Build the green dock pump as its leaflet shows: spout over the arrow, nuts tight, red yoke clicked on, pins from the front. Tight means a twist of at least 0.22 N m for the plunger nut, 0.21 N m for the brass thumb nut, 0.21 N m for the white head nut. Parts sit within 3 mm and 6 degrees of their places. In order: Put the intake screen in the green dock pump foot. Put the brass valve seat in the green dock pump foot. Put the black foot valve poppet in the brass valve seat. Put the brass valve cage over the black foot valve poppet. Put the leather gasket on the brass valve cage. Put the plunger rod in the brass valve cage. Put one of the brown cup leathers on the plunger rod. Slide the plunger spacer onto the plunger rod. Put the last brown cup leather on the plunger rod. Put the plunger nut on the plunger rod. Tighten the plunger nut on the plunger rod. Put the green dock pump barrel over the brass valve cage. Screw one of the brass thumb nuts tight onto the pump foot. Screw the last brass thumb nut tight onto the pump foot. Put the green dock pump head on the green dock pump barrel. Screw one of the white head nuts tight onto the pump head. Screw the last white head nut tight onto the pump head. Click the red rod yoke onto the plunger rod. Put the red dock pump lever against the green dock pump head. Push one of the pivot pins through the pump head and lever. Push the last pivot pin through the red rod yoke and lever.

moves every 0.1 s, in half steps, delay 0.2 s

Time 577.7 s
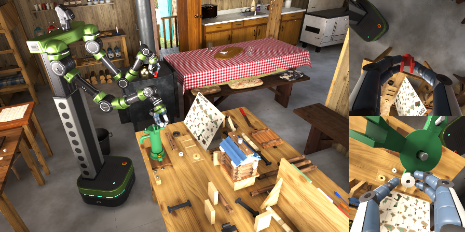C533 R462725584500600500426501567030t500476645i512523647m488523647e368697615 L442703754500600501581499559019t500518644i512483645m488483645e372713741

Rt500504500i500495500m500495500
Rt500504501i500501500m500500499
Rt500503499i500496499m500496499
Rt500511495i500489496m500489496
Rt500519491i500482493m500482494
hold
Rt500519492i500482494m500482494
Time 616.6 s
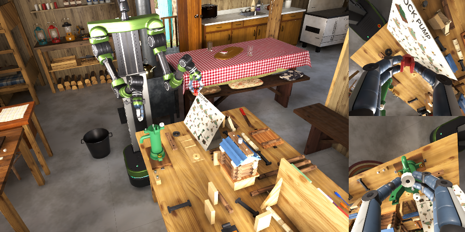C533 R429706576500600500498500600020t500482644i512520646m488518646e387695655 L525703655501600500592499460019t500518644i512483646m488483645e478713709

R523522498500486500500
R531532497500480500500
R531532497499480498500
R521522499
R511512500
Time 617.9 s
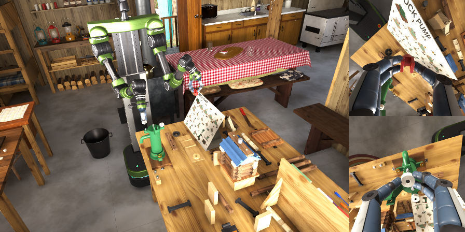C533 R434712575500600500487501599020t500482644i512520646m488518646e388695656 L524703654501600500592499460019t500518644i512483646m488483645e478713709

R496542501
R497542503504500494500
R497534503503500497500
R498526501
R498516501
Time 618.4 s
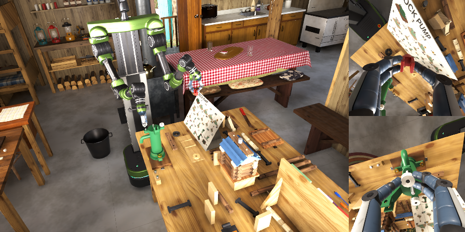C533 R434718575504600502487498599020t500482644i512520646m488518646e386697657 L524703654501600500592499460019t500518644i512483646m488483645e478713709

hold
hold
hold
hold
R497500503
R497506503497498499500
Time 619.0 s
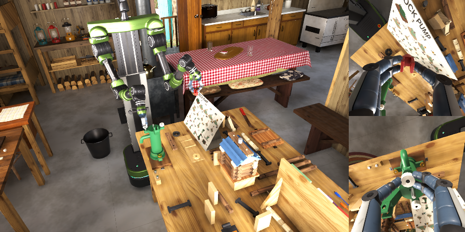C533 R434721575504600503487498599020t500482644i512520646m488518646e385698658 L524703654501600500592499460019t500518644i512483646m488483645e478713709

R497510503
R497514503
R497514503
R497514503
R498514501
R498514501
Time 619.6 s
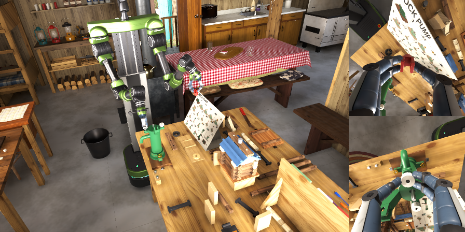C533 R434723575504600502486499599020t500482644i512520646m488518646e384699659 L524703654501600500592499460019t500518644i512483646m488483645e478713709

R498510501
R496498501t500509497i500491497
Rt500510496i500490496m500494498
Ri500490497
hold
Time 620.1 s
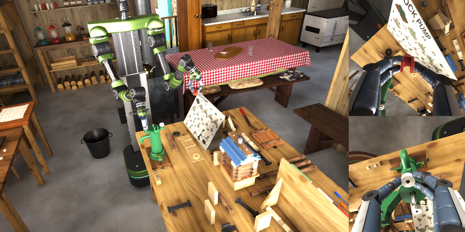C533 R434725575505600502486499599020t500482644i512519645m488519646e384699659 L524703655501600500592499460019t500518644i512483646m488483645e478713709

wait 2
Rt500509497
R497502503498502505500t500504499i500495499m500497500
R498504507495502508500t500499500i500501500m500501500
R508504522t500498500i500502500m500502500
R514504537498502505500
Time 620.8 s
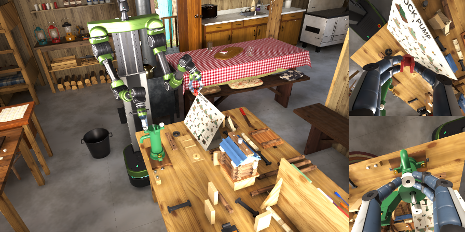C533 R434724575504600502486499599020t500482644i512519646m488519646e384699659 L524703654501600500592499460019t500518644i512483646m488483645e478713709

R505504537
R486502525i500499500
R468502512t500508498i500499500
R458502501t500512497
R464502484t500514497
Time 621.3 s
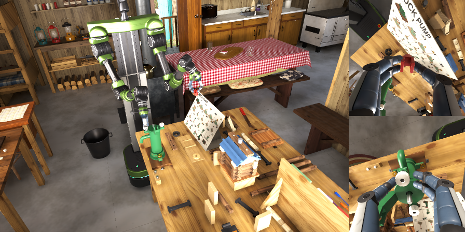C533 R435725578501600499487501599033t500471646i512521646m488521646e385701662 L524703654501600500592499460019t500518644i512483646m488483645e478713709

R478502470t500516496
R495500459t500513496
R505498457t500509497
R519498470t500499500
R530500484t500494502
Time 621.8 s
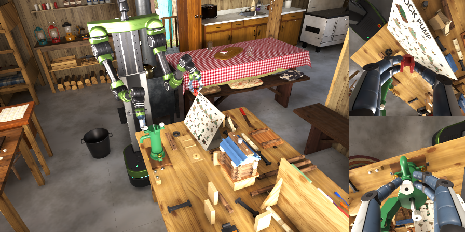C533 R430725575500600500487500599019t500484643i512520646m488521646e383700660 L524702655501600500592499460019t500518644i512483646m488483645e478713709

R542500497t500492503m500488498
R546500509t500495502m500483497
R534498523497500499500i500499500m500481496
R525500538i500495499m500480495
R510500545i500490498m500484495
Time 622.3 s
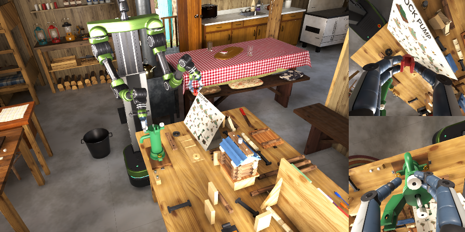C533 R434725572499600501487499599032t500480644i512525646m488532648e386697657 L524702655502600500592499460019t500518644i512483646m488483645e478713709

R498498546i500490498m500495499
R481498535i500493498m500505502
R465496521i500499500m500508503
R451500506i500502501
R445500495t500508498i500503501
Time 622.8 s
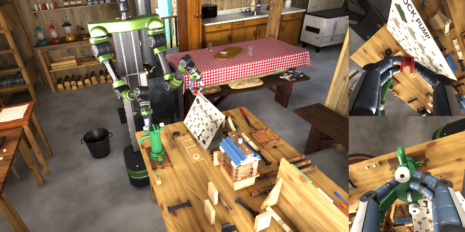C533 R438725578500600499487501599024t500475645i512518645m488514644e386700662 L525703654501600500592499460019t500518644i512483646m488483645e478713709

R459502481t500513497m500502500
R477500468t500514496
R497498458t500512497
R507498457t500507498
R518498468t500498501i500501500
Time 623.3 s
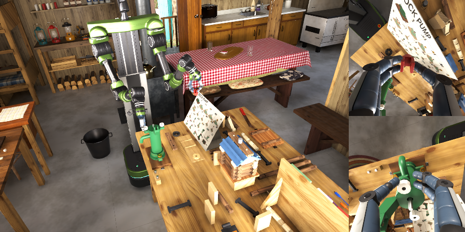C533 R430725576500600500487500599025t500479644i512521646m488521646e383702661 L524702654501600500592499460019t500518644i512483646m488483645e478713709

R530500483t500494502
R542500497m500489499
R546500509m500484498
R534500523m500481497
R523500538i500494499m500481496
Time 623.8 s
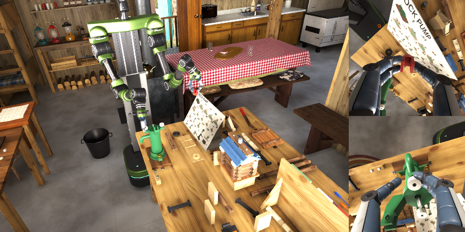C533 R433725572500600501486499599032t500480644i512523646m488534648e386697657 L524702655501600500592499460019t500518644i512483646m488483645e478713709

R509500546i500489498m500486496
R494498547i500489498m500498500 Li500521491m500520492
R479498536m500505502
R465498520t500499500i500499500m500508502
R453500505i500503500
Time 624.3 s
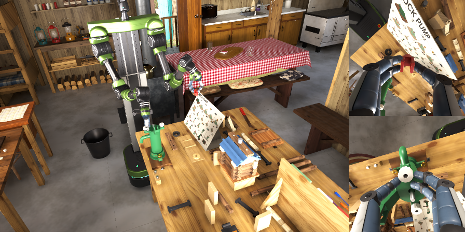C533 R438725577500600500487500599022t500478645i512521646m488514644e387700661 L525703654501600500592499460019t500518644i512483645m488482645e478713709

R446500492t500507499i500503501
R458500479t500511498
R475500467t500513497
R495498459t500510497
R507498457t500503499
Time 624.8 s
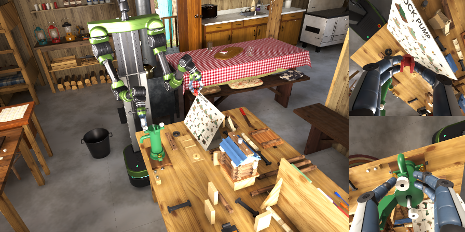C533 R431725578500600500487500599032t500472646i512521646m488522646e383702662 L524703654501600500592499460019t500518644i512483645m488482645e478713709

R520500467t500497501i500501500
R530500483
R542500497t500496501m500489499
R544500509m500484498
R532500524m500482498
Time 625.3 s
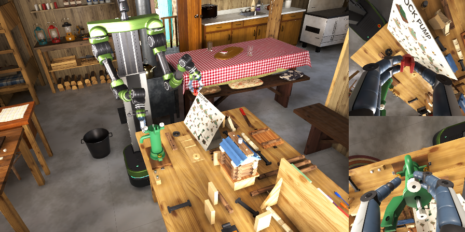C533 R432725572500600501486499599032t500479644i512522646m488535648e385697657 L524703655501600500592499460019t500518644i512483645m488482645e478713709

R520500537i500493499m500483497
R507500547i500489498m500488497
R494498547i500490498m500500499
R479498536m500505501
R465498520i500500501m500507501
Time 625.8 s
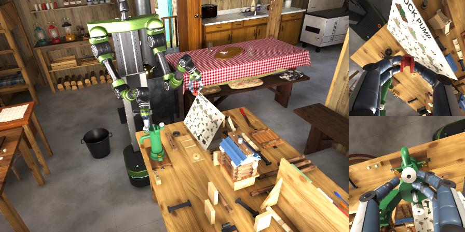C533 R438725576500600500487500599027t500477645i512525647m488516645e387698659 L525703654501600500592499460019t500518644i512483645m488482645e478713709

R453500505t500503500i500502501m500505502
R446500492t500507499m500503501
R458500479t500511499i500502500
R477500466t500512498
R495500457t500510498
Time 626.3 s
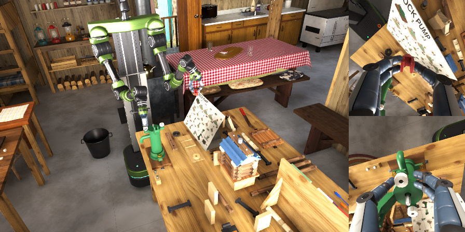C533 R433725578501600499486501599036t500468647i512521647m488522647e384702662 L525703654501600500592499460019t500518644i512483645m488482645e478713709

R507500457t500503499
R518500468t500498500
R530500484t500496501m500495499
R542500497m500489498
R544500509m500484497
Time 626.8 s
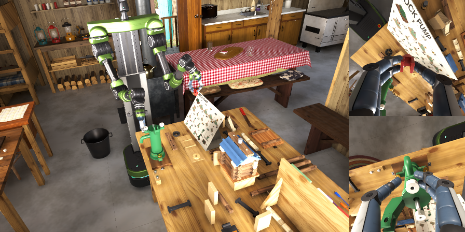C533 R431725572500600500487500599031t500480645i512523647m488532648e384698658 L524703655501600500592499460019t500518644i512483645m488482645e478713709

R532500524m500482497
R520500537i500492499m500484497
R504500545i500489499m500489498
R494498547i500490498m500501500
R479496536m500505502
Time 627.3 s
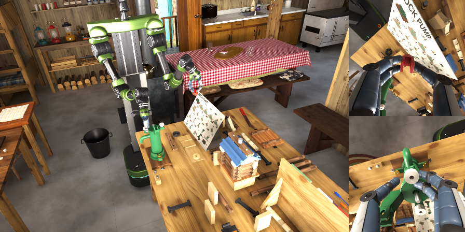C533 R437725574500600500486500599030t500477646i512529648m488519646e387697658 L524703654501600500592499460019t500518644i512483645m488482645e478713709

R466496519i500500499m500507502
R453500505i500503501
R446500492t500507498i500503501
R458500479t500510498m500501500
R477500466t500512497
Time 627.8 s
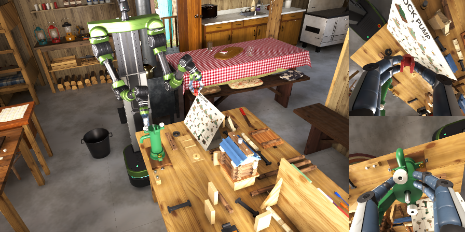C533 R435725579501600499486501599036t500468647i512521646m488522647e385702662 L525703654501600500592499460019t500518644i512483645m488482645e478713709

R495498457t500509498
R507498457t500502500
R519498470t500498501
R530500484t500496501
R542500497m500489498
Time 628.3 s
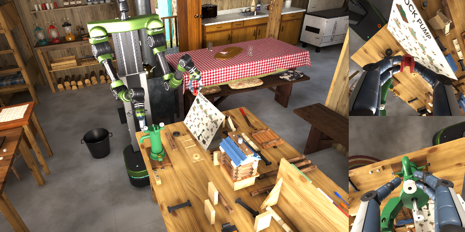C533 R430725573500600500487500599028t500480644i512522647m488527648e384699659 L524702655501600500592499460019t500518644i512483645m488482645e478713709

R545500507m500485497
R537500508m500483496
Rm500484496
Ri500488498m500489497
Ri500485497m500498500
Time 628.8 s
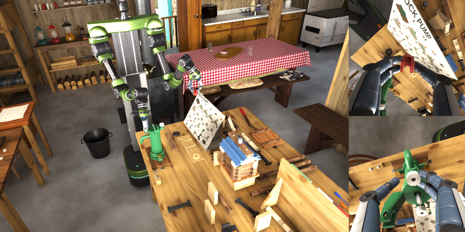C533 R436725573500600501486499599036t500476645i512532648m488526647e387696657 L524702655502600500592499460019t500518644i512483645m488482645e478713709

Ri500483497m500505502
Ri500482496
Ri500480496m500505502
R494500507i500479495
R492500520i500478494
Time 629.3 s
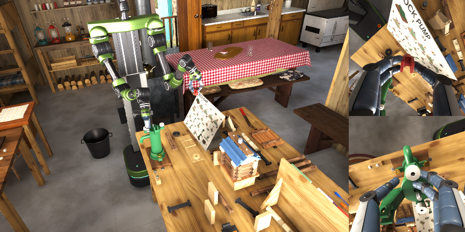C533 R439725573500600500487500599033t500476645i512532648m488520646e388696657 L525703655501600500592499460019t500518644i512483645m488482645e478713709

R489500534i500477494m500501500
R488498541i500479494
R478496534
R467496521
R457498505t500501500i500496498
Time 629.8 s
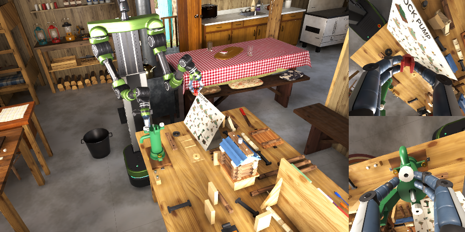C533 R438726577500600500487500599027t500476645i512518645m488523647e387699660 L525703654501600500592499460019t500518644i512483645m488482645e478713709

R447500494i500500499
R454500481t500508499i500503502
R471498468t500509498i500508503
R491498459t500508498i500511504
R505498456t500502500i500510503
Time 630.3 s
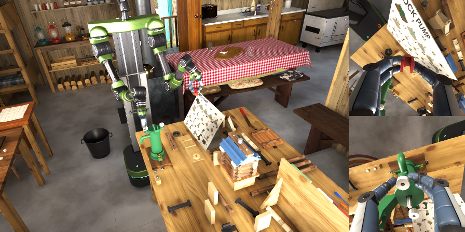C533 R431725577500600500487500599028t500472646i512510643m488523647e383702662 L525703654501600500592499460019t500518644i512483645m488482645e478713709

R515498465t500498501
R526498479m500494499
R538500494t500498500m500487498
R547500506i500501500m500481497
R537500520m500478496
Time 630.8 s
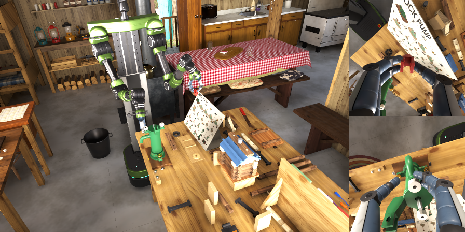C533 R431725571500600501486499599036t500477646i512522647m488537648e385697657 L524703655501600500592499460019t500518644i512483645m488482645e478713709

R528500534i500495499m500478496
R512500543i500490498m500482495
R499500548i500488498m500493498
R483498540i500491498m500505501
R469498526i500497499m500509502
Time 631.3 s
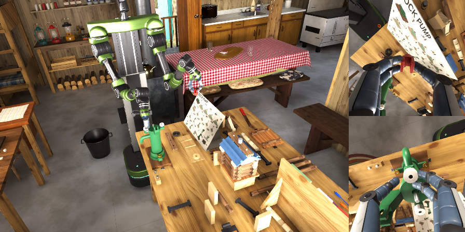C533 R438725575500600500486500599027t500476645i512526647m488514644e387699660 L525703654501600500592499460019t500518644i512483645m488482645e478713709

R458498507i500501500m500508502
R449500494i500503500
R454500481t500508499i500503501
R471500468t500510499
R491498459t500508498
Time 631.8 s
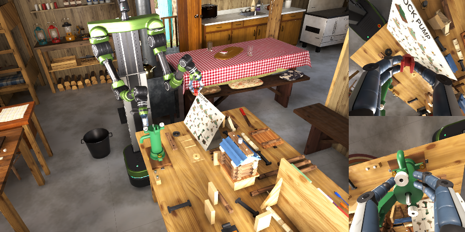C533 R434725578501600499486501599035t500469647i512521646m488522646e384702662 L525703654501600500592499460019t500518644i512483645m488482645e478713709

R504498454t500501499
R515498465t500498500
R526498479
R538500494m500488499
R547500506m500483498
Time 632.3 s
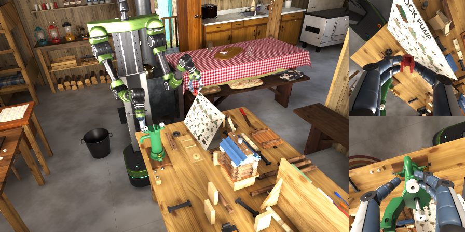C533 R431725572500600500487500599033t500478645i512523647m488533648e384698657 L524703655501600500592499460019t500518644i512483645m488482645e478713709

R539498520m500479497
R528498536i500497499m500478496
R519500544i500493499m500479495
R509498548i500492498m500484495
R489498538i500493499m500499500
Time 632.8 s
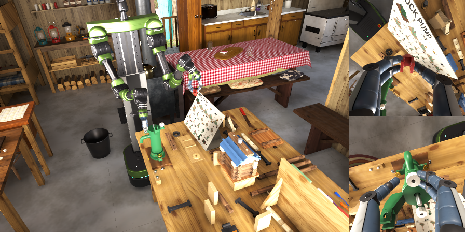C533 R436725574500600500486500599032t500476645i512528647m488522647e387698659 L523702654502600500592499460019t500518644i512483645m488482645e478713709

R469498526i500498500m500508502
R456496508i500501500m500510503
R447500494
R447500479t500506499i500502500
R461500465t500509498
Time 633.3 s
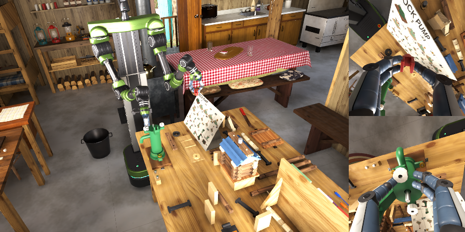C533 R437725579501600499486501599032t500471646i512521646m488520646e385701662 L525703655501600500592499460019t500518644i512483645m488482645e478713709

R487498458t500508498
R502498454t500503499
R516498464t500499500
R528498479
R540500494t500498501m500489498
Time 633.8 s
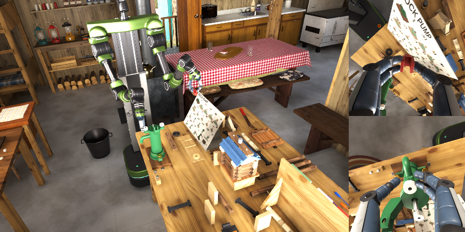C533 R430725573500600500487500599030t500478645i512523646m488527648e384699659 L524702654502600500592499460019t500518644i512483645m488482645e477713709

R549500505m500483497
R537498520m500479496
R530498536m500477495
R524498549m500475495
R522496554i500503501m500477494
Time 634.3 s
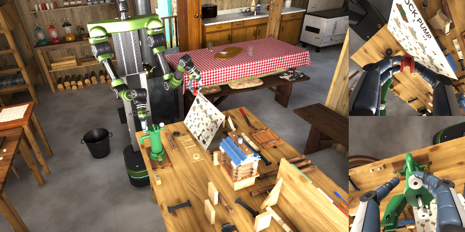C533 R433725571499600501486499599037t500476646i512523646m488536648e386696657 L523702654502600500592499460019t500518644i512483645m488482645e478713709

R511496547i500506502m500482495
R484496527m500495498
R460498508m500508503
R447500494i500499500m500512504
R450500480t500506499i500499500
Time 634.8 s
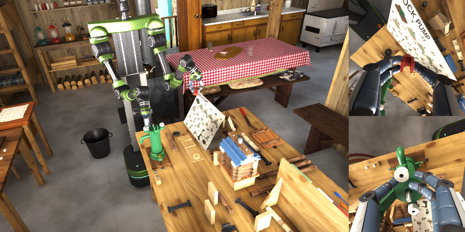C533 R437725579500600499486501599027t500473646i512523647m488510643e386701662 L526703655501600500592499460019t500518644i512483645m488482645e478713709

R466500466t500509498
R489498459t500508498
R505498456t500502499
R517498466t500499500m500501500 Lm500521491
R528498479m500496499
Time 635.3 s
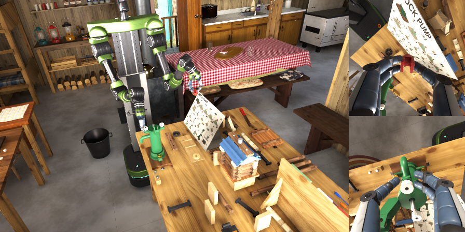C533 R430725575500600500487500599028t500477645i512523647m488522647e383701660 L524702654502600500592499460019t500518644i512483645m488482645e478713709

R540500494497500499500m500490498
R549500505m500484498
R544498520m500479497
R530498536m500477496
R517498534m500476495
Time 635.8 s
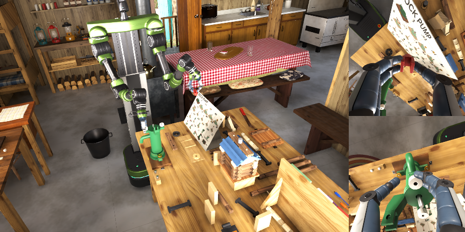C533 R433725571499600500486500599036t500477645i512524647m488537648e386696657 L524702654502600500592499460019t500518644i512483645m488482645e478713709

R501498521t500499500i500501500m500478494
R497496510m500483494
Ri500501500m500488496
R487496499m500493498
Rm500497499
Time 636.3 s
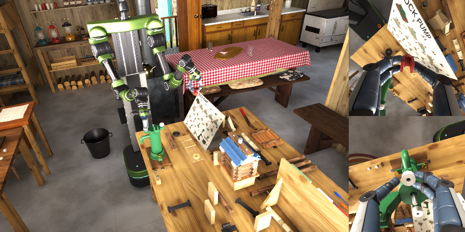C533 R436726575500600500486500599027t500476645i512524647m488516645e386699660 L525703655501600500592499460019t500518644i512483645m488482645e478713709

Ri500499499m500500501
Ri500499500m500501501
Rt500501500i500498500m500499501
Rt500504500i500499500m500500501
Ri500499500m500501502
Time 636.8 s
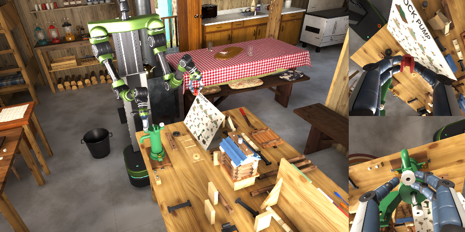C533 R436725575501600499486501599026t500476645i512524647m488515645e386699660 L525703655501600500592499460019t500518644i512483645m488482645e478713709

Rt500504500
Rt500504500m500501501
Rt500503499i500495499m500498500
Rt500510496i500489497m500492497
Rt500516492i500484494m500487494
